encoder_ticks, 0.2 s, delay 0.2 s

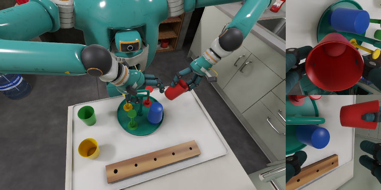R joints 96 60 -73 115 108 -50 -18, 405 13 229, -1 62 -78, 1 78 62, 74, tips 0 -47 145, 12 45 147, -12 45 146. L joints 103 90 -97 127 -58 46 -48, 365 165 187, 0 -55 -84, -1 -84 55, 58, tips 0 40 145, 12 -36 147, -12 -35 147. Torso joints 471. Base. Camera 683 -112 628, -57 20 -80, 28 96 4
3138,2728,1213,3362,3278,1479,1844,74,0,-47,145,12,45,147,-12,45,146,3220,3068,950,3494,1391,2574,1507,58,0,40,145,12,-36,147,-12,-35,147,471,0,0,2048

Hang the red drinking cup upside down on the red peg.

3060,2781,1271,3383,3334,1540,1756,75,0,-46,145,12,45,147,-12,45,146,3150,3093,1007,3463,1563,2533,1338,43,0,29,144,12,-27,146,-12,-26,146,471,0,0,2048
